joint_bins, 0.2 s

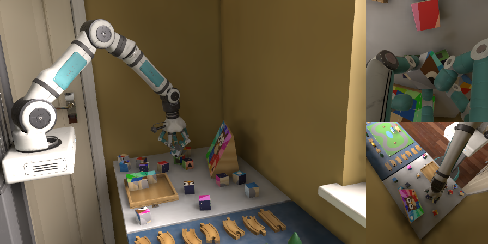R joints -25 41 97 5 36 -27, 595 261 100, 9 9 -99, 66 74 13, 36, tips 0 -31 147, 26 -8 108, 13 20 147, -13 19 147, -25 -8 108. Torso joints 632. Base. Camera 258 -1185 631, 24 93 -27, 96 -26 -6

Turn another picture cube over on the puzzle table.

160 133 123 188 152 93 35 128 128 128 128 128 128 128 128 128 128 128 128 128 128 128 128 128 128 128
